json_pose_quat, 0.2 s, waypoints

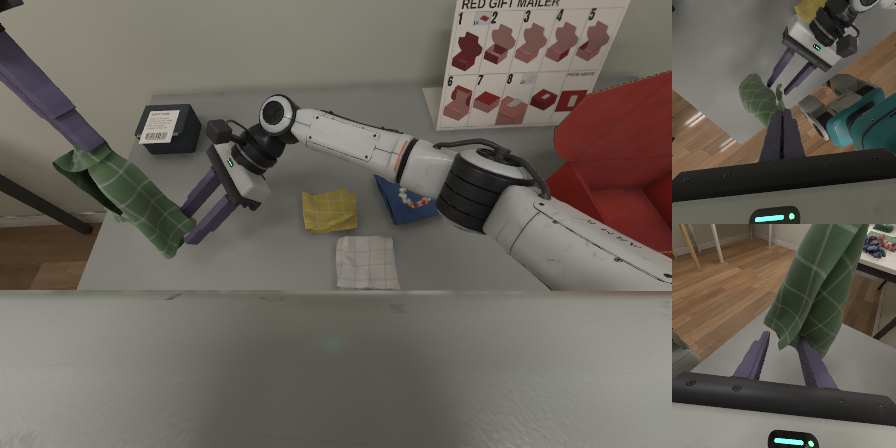R 362 268 130, -45 72 -53, 85 53 0, 47. L 380 307 324, -23 -20 -95, -34 -90 27, 2. Base. Head 0 62. Camera 134 0 566, 47 0 -88, 0 -100 0
{"right": {"position": [0.362, 0.268, 0.130], "rotation": [0.423, -0.427, -0.764, -0.235], "gripper": 0.047}, "left": {"position": [0.380, 0.307, 0.324], "rotation": [0.123, 0.970, -0.187, -0.094], "gripper": 0.002}, "base": [0.000, 0.000, 0.000], "head": [0.002, 1.082]}

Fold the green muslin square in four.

{"right": {"position": [0.360, 0.270, 0.128], "rotation": [0.421, -0.428, -0.764, -0.237], "gripper": 0.042}, "left": {"position": [0.380, 0.308, 0.324], "rotation": [0.123, 0.971, -0.185, -0.093], "gripper": 0.001}, "head": [-0.011, 1.066]}
